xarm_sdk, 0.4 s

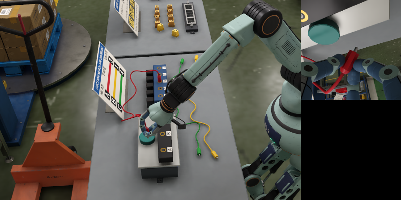R 612 62 179, 50 -20 -84, 80 48 36, 10, tips 0 -18 149, 7 8 147, -5 8 146. Base. Camera 751 1121 1266, -11 -74 -66, -97 21 -7
arm.set_servo_cartesian([611.9, 61.8, 178.7, 156.6, 23.8, 111.4])
arm.set_gripper_position(60)
arm.move_thumb(0.0, -18.2, 149.1)
arm.move_index(7.0, 8.4, 146.8)
arm.move_middle(-5.5, 8.1, 145.7)
base.move(0.0, 0.0, 0.0)

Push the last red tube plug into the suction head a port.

arm.set_servo_cartesian([599.5, 76.5, 181.1, 159.7, 36.7, 124.3])
arm.set_gripper_position(0)
arm.move_thumb(0.0, 4.0, 137.7)
arm.move_index(1.4, -0.9, 142.2)
arm.move_middle(1.4, -8.3, 138.1)
base.move(0.2, 0.1, 0.0)
